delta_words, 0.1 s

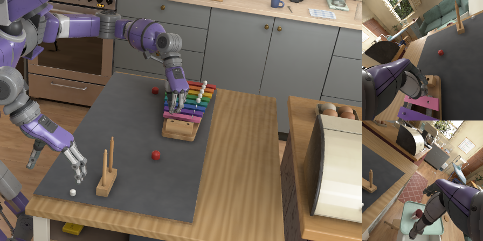R -203 670 951, 0 100 0, 99 0 -14, 96, tips 15 -12 123, 21 106 124, 4 106 125, -13 107 122. L 63 796 1553, 0 100 0, -45 0 90, 8, tips 14 -36 124, 24 -57 126, 6 -59 125, -10 -43 56. Base. Camera 1767, 6 48 88, 99 -12 0

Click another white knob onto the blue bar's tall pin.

R right 0 L right 36 up 4 away 42 ccw 3 close 8t501489497i499506498m500505498r500500500 B500500500
